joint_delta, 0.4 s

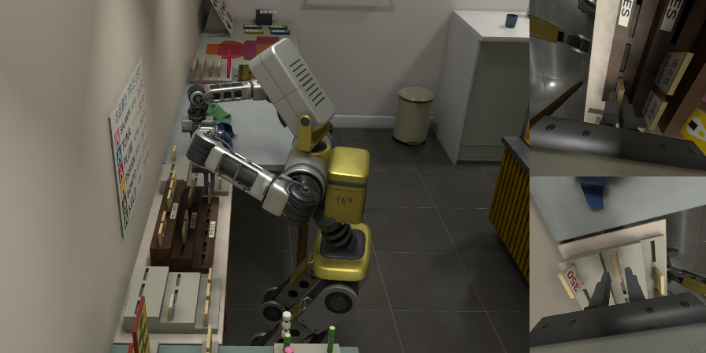R joints 104 58 -105 82 -82 87 -78, 494 -367 105, 0 0 -100, -98 -20 0, 26. L joints 108 -14 -111 74 -65 72 1, 388 -136 77, 0 0 -100, 98 20 0, 7. Torso joints 352. Base. Camera -84 1521 1115, 15 -85 -50, -98 -18 3

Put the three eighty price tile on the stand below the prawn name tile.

R479501497502492477501500 L489496492496493491501493 B500500500
